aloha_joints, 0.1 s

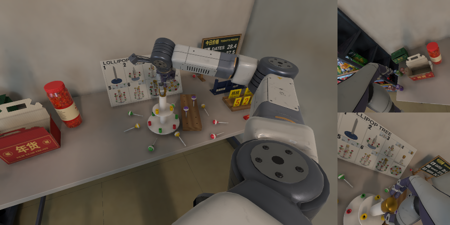R joints 79 78 -74 106 53 -88 78, 525 -494 237, -1 0 -100, 63 -78 -1, 41, tips 14 19 124, 24 75 125, 6 75 125, -10 40 65, -21 38 58. L joints 118 18 -74 67 76 -98 47, 623 80 547, 0 0 -100, -100 0 0, 96, tips 15 12 123, 21 -106 124, 4 -106 125, -13 -107 122, -28 -104 102. Torso joints 692. Base. Head -48 42. Camera 105 -63 630, 50 -56 -66, -75 -66 0
[2.051, 0.317, -1.288, 1.172, 1.335, -1.718, 0.815, 1.00, 0.015, 0.012, 0.123, 0.021, -0.106, 0.124, 0.004, -0.106, 0.125, -0.013, -0.107, 0.122, -0.028, -0.104, 0.102, 1.386, 1.363, -1.297, 1.855, 0.933, -1.538, 1.354, 0.43, 0.014, 0.019, 0.124, 0.024, 0.075, 0.125, 0.006, 0.075, 0.125, -0.010, 0.040, 0.065, -0.021, 0.038, 0.058, 0.692, 0.000, 0.000, 0.000, -0.844, 0.727]

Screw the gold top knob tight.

[2.050, 0.317, -1.288, 1.170, 1.334, -1.718, 0.814, 1.00, 0.015, 0.012, 0.123, 0.021, -0.106, 0.124, 0.004, -0.106, 0.125, -0.013, -0.107, 0.122, -0.028, -0.104, 0.102, 1.349, 1.480, -1.272, 1.853, 1.100, -1.203, 0.855, 0.42, 0.014, 0.019, 0.124, 0.024, 0.075, 0.126, 0.007, 0.075, 0.125, -0.010, 0.040, 0.065, -0.021, 0.039, 0.059, 0.692, 0.000, 0.000, 0.000, -0.841, 0.727]
